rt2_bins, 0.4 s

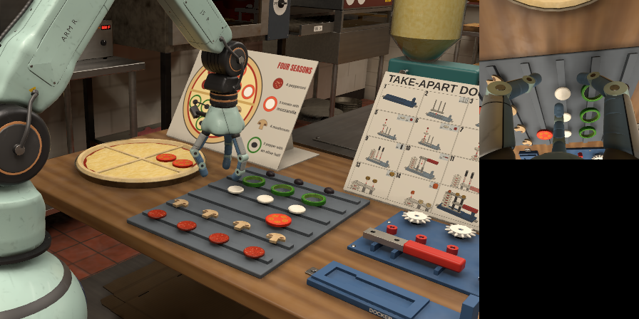R 479 4 61, 1 1 -100, 86 -51 0, 64, tips 0 -40 146, 35 20 147, -35 20 147. Base. Camera -391 -812 500, 71 62 -33, 67 -74 3

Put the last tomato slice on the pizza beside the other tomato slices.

0 113 61 128 127 129 172 139 128 128 128 128 128 128 128 128 128 128 128 128
